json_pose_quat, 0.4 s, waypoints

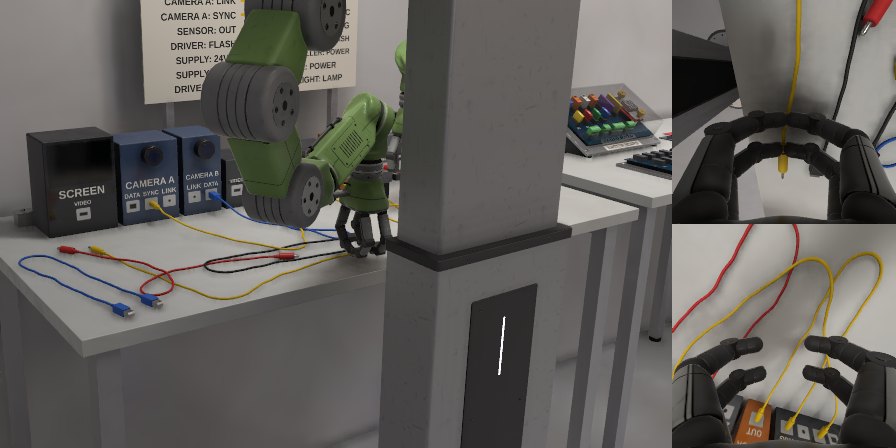R 439 -351 74, 0 0 -100, -42 91 0, 40, tips 18 -28 131, 18 28 130, -18 28 131, -18 -28 131. L 208 -40 14, 1 0 -100, 100 -10 1, 0, tips 18 8 132, 18 -4 131, -18 -8 130, -18 8 130. Base. Camera -963 904 551, 76 -57 -30, -60 -80 2
{"right": {"position": [0.439, -0.351, 0.074], "rotation": [0.003, -0.213, 0.977, 0.002], "gripper": 0.040, "thumb": [0.018, -0.028, 0.131], "index": [0.018, 0.028, 0.130], "middle": [-0.018, 0.028, 0.131], "ring": [-0.018, -0.028, 0.131]}, "left": {"position": [0.208, -0.040, 0.014], "rotation": [0.001, 0.741, 0.671, 0.003], "gripper": 0.000, "thumb": [0.018, 0.008, 0.132], "index": [0.018, -0.004, 0.131], "middle": [-0.018, -0.008, 0.130], "ring": [-0.018, 0.008, 0.130]}, "base": [0.000, 0.000, 0.000]}

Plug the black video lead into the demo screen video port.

{"right": {"position": [0.439, -0.351, 0.075], "gripper": 0.041}, "left": {"position": [0.208, -0.040, 0.000], "rotation": [0.005, 0.742, 0.671, -0.001], "thumb": [0.018, 0.002, 0.127], "index": [0.018, 0.005, 0.126], "middle": [-0.018, 0.000, 0.126], "ring": [-0.018, 0.001, 0.126]}}
